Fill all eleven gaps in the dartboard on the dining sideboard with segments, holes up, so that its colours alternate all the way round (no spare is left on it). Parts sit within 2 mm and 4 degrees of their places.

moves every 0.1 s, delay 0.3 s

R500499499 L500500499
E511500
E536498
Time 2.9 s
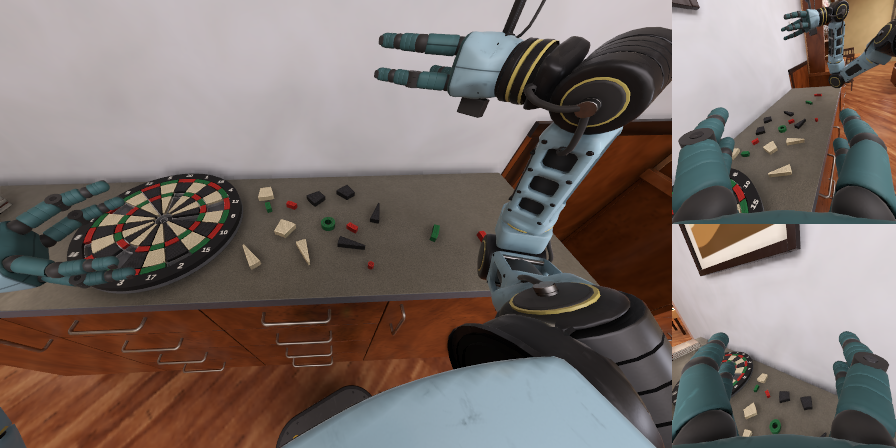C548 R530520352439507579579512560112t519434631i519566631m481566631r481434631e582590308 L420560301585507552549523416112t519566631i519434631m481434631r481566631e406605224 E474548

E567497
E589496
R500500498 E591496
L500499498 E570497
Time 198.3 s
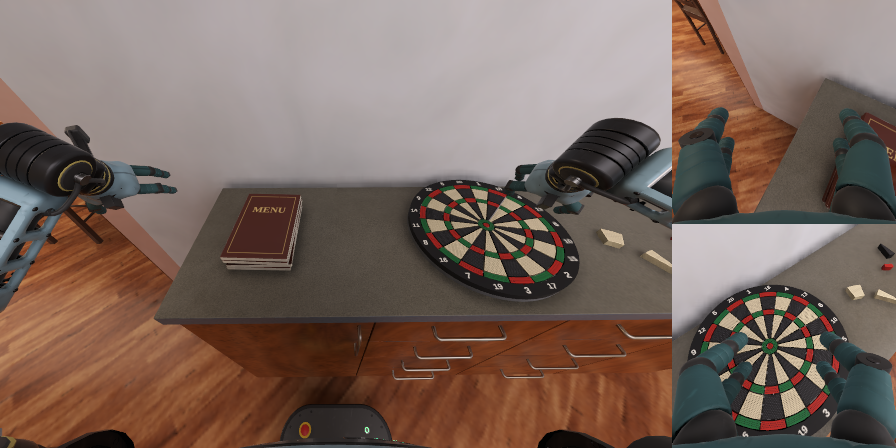C547 R609576345545571554577500436074t519455631i519545631m481546631r481454631e626547251 L391575344465571561587500550112t519566631i519434631m481434631r481566631e380578253 E500547

hold
hold
hold
hold
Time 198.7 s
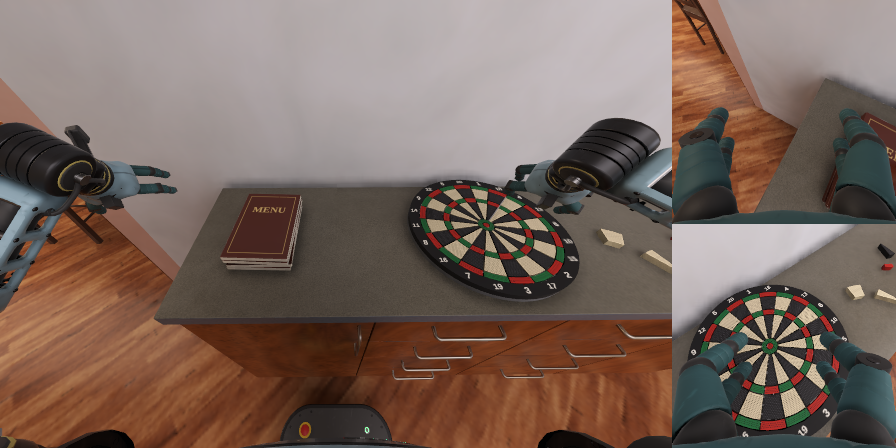C547 R609576345545571554577500436074t519455631i519545631m481546631r481454631e626547251 L391575344465571561587500550112t519566631i519434631m481434631r481566631e380578253 E500547

done
